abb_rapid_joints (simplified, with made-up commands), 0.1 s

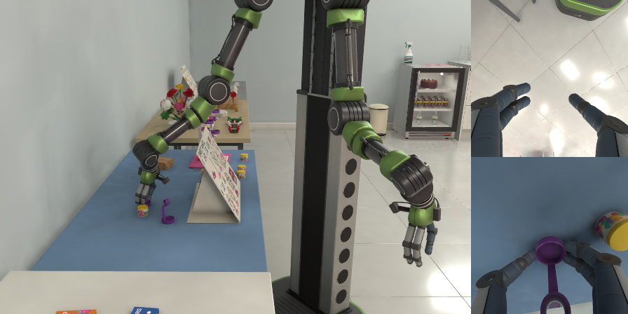R joints 11 20 38 -37 -81 -31, 484 -382 19, 14 -17 -98, 78 63 0, 40, tips 0 -28 144, 12 29 146, -12 28 146. L joints 67 6 79 -37 -101 -60, 168 611 128, -1 9 -100, -99 -13 0, 59, tips 0 39 145, 12 -37 146, -12 -37 146. Torso joints 769. Base. Camera 1165 1190 706, -55 -78 -29, -82 58 0
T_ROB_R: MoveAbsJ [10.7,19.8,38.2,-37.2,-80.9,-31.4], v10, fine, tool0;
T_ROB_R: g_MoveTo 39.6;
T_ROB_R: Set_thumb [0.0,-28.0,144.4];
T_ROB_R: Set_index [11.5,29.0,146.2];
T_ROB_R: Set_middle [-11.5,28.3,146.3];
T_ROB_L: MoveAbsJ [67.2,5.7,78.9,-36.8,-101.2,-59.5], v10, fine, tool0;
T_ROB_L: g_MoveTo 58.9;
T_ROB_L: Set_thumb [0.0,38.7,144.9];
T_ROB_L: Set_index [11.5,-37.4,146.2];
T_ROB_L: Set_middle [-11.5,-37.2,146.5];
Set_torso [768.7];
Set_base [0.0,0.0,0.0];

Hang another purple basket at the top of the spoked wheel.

T_ROB_R: MoveAbsJ [10.7,19.8,38.2,-37.3,-81.0,-31.3], v10, fine, tool0;
T_ROB_R: g_MoveTo 24.9;
T_ROB_R: Set_thumb [0.0,-18.2,142.0];
T_ROB_R: Set_index [11.5,19.5,144.2];
T_ROB_R: Set_middle [-11.5,18.8,144.3];
T_ROB_L: MoveAbsJ [67.1,5.6,79.0,-36.8,-101.3,-59.6], v10, fine, tool0;
T_ROB_L: g_MoveTo 59.5;
